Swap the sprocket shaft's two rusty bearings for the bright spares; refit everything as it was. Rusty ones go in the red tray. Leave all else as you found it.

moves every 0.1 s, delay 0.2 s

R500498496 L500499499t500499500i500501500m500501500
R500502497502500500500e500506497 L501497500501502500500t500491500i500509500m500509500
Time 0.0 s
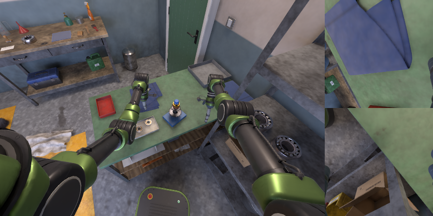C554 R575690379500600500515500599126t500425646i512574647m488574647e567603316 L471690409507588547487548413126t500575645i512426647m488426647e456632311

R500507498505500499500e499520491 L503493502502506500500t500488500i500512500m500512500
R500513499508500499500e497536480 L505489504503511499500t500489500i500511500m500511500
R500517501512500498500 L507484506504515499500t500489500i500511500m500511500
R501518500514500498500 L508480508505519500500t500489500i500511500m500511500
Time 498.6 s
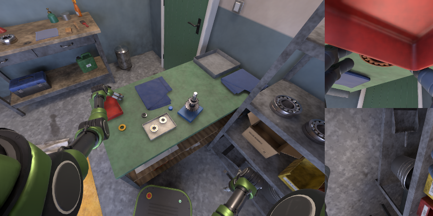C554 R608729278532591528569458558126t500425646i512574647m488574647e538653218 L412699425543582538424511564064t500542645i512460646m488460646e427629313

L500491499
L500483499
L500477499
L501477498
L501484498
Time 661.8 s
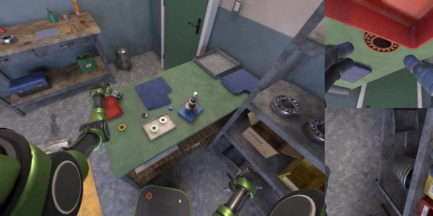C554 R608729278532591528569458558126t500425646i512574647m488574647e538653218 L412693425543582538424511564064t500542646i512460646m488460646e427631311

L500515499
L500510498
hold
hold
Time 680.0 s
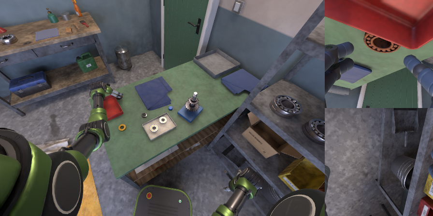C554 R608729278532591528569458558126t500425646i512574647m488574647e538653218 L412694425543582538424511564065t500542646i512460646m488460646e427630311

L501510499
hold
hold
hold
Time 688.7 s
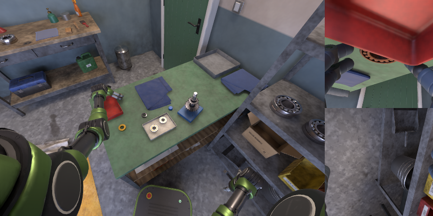C554 R608729278532591528569458558126t500425646i512574647m488574647e538653217 L412696425543582538424511564064t500542646i512460646m488460646e427630311

hold
hold
hold
L500499499
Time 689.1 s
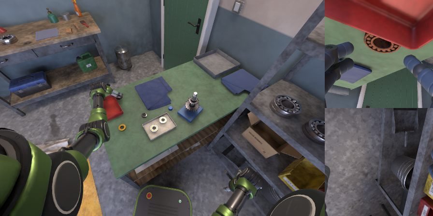C554 R608729278532591528569458558126t500425646i512574647m488574647e538653218 L412693425543582537424511564064t500542646i512460646m488460646e427631311

hold
L500503499
L500510499
L500515499
L500516499
L500513498
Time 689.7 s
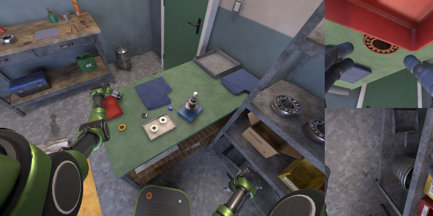C554 R608729278532591528569458558126t500425646i512574647m488574647e538653218 L412695425543582538424511564064t500542646i512460646m488460646e427630312

hold
hold
hold
hold
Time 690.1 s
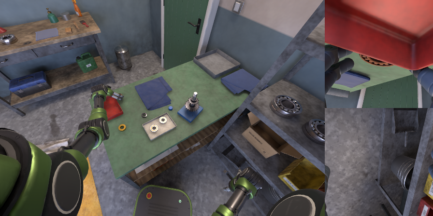C554 R608729278532591528569458558126t500425646i512574647m488574647e538653218 L412699424543582538424511564064t500542646i512460646m488460646e427630312

L500493499
L500486499
L500481499
L501481499
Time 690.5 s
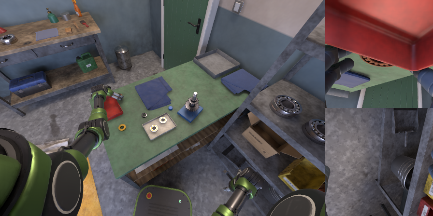C554 R608729278532591528569458558126t500425646i512574647m488574647e538653217 L412697424543582538424511564064t500542646i512460646m488460646e427630312

L501486499
L501492499
hold
hold
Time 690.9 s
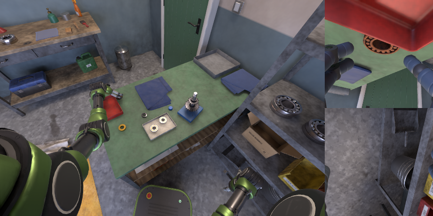C554 R608729278532591528569458558126t500425646i512574647m488574647e538653218 L412693425543582538424511564064t500542646i512460646m488460646e427631311

hold
L501506499
L501513499
L501517499
L501516499
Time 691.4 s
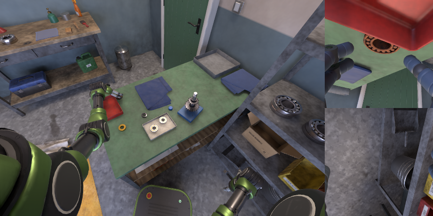C554 R608729278532591528569458558126t500425646i512574647m488574647e538653218 L412695424543582538424511564064t500542646i512460646m488460646e427631311

hold
L500505499
hold
hold
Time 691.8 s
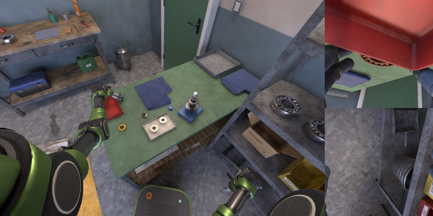C554 R608729278532591528569458558126t500425646i512574647m488574647e538653217 L412699424544582538424511564064t500542646i512460646m488460646e427630312

hold
L500493499
L500486499
L500481499
L501481498
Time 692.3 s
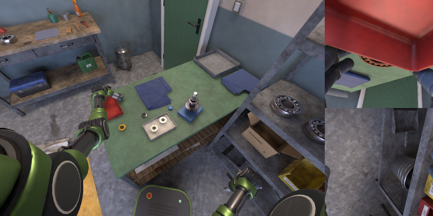C554 R608729278532591528569458558126t500425646i512574647m488574647e538653218 L412698424543582538424511564064t500542646i512460646m488460646e427630312

L501486498
hold
hold
hold
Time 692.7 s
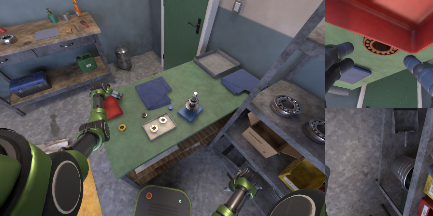C554 R608729278532591528569458558126t500425646i512574647m488574647e538653218 L412693424543582538424511564064t500542646i512460646m488460646e427631311

hold
hold
L501506499
L501514500501499501500
L501518500
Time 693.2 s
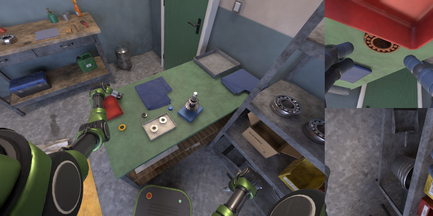C554 R608729278532591528569458558126t500425646i512574647m488574647e538653218 L412693424543582538424511564064t500542646i512460646m488460646e427631311

L500515499
L500509499500500500500
hold
hold
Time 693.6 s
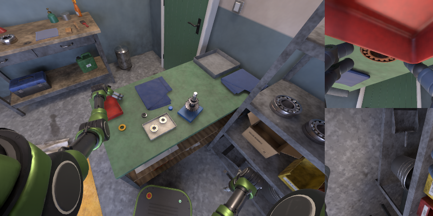C554 R608729278532591528569458558126t500425646i512574647m488574647e538653217 L412698425543582538423510564064t500542646i512460646m488460646e427630312

hold
hold
L501493499
L501486499
L501481499
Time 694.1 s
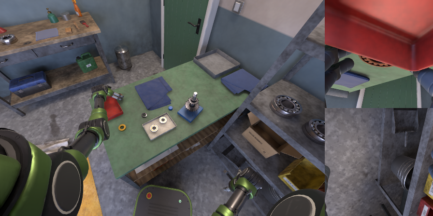C554 R608729278532591528569458558126t500425646i512574647m488574647e538653218 L412699425543582538424510564064t500542646i512460646m488460646e427630312

L501481498
hold
L500492499
hold
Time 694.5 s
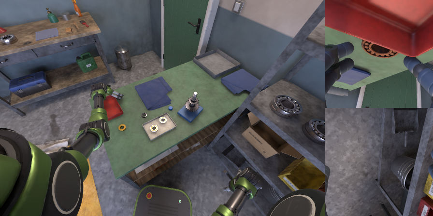C554 R608729278532591528569458558126t500425646i512574647m488574647e538653218 L412694425543582538424510564064t500542646i512460646m488460646e428631311

hold
hold
hold
L501507499
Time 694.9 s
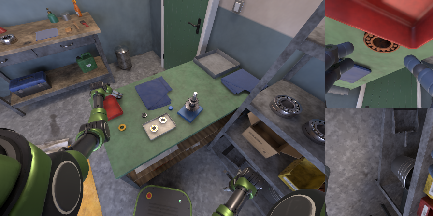C554 R608729278532591528569458558126t500425646i512574647m488574647e538653218 L412693425543582538424510564064t500542646i512460646m488460646e428631311

L501514499
L501518499
L500515499
L500510498
hold
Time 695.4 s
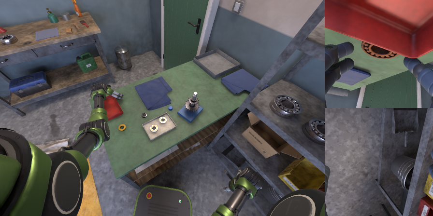C554 R608729278532591528569458558126t500425646i512574647m488574647e538653218 L412698425543582538424510564064t500542646i512460646m488460646e427630312

hold
L501499499
hold
hold
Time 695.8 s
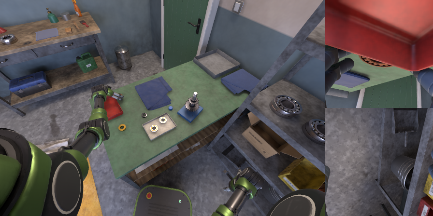C554 R608729278532591528569458558126t500425646i512574647m488574647e538653218 L412699425543582538424510564064t500542646i512460646m488460646e427630312

hold
L500493499
L500486499
L500481499
L501481498
L501486498
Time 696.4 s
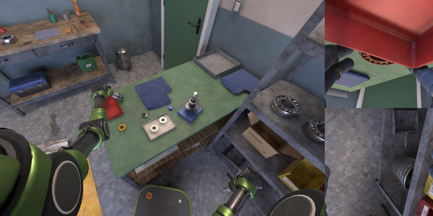C554 R608729278532591528569458558126t500425646i512574647m488574647e538653217 L412696425543582538424510564064t500542646i512460646m488460646e427631311

hold
hold
hold
hold
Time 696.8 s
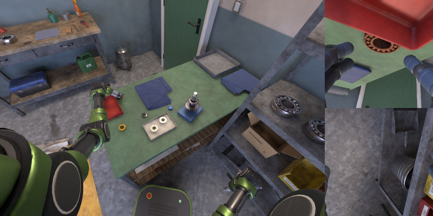C554 R608729278532591528569458558126t500425646i512574647m488574647e538653218 L412693425543582538424510564064t500542646i512460646m488460646e428631310

L500506499
L500513499
L500517499
L500515499
L500510499
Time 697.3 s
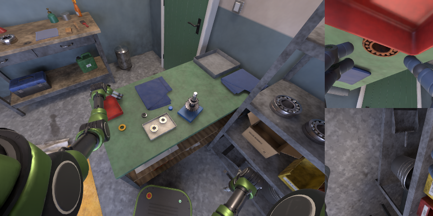C554 R608729278532591528569458558126t500425646i512574647m488574647e538653218 L412696425543582538424510564064t500542646i512460646m488460646e427631311

hold
hold
hold
hold
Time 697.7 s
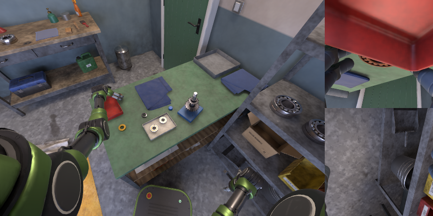C554 R608729278532591528569458558126t500425646i512574647m488574647e538653218 L412699425543582538424510564065t500542646i512460646m488460646e427630312

L501493499
L501486499
L501481499
L501481498
L500486498
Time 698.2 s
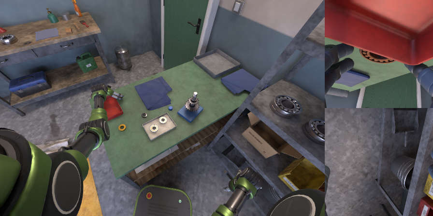C554 R608729278532591528569458558126t500425646i512574647m488574647e538653217 L412696425543582538424510564064t500542646i512460646m488460646e427631311

hold
hold
hold
L501506500500501500500
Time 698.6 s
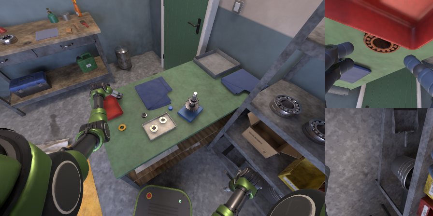C554 R608729278532591528569458558126t500425646i512574647m488574647e538653218 L412693424543582538424510564064t500542646i512460646m488460646e428631310

L501514500
L501517500
L501515499
L501510499
hold
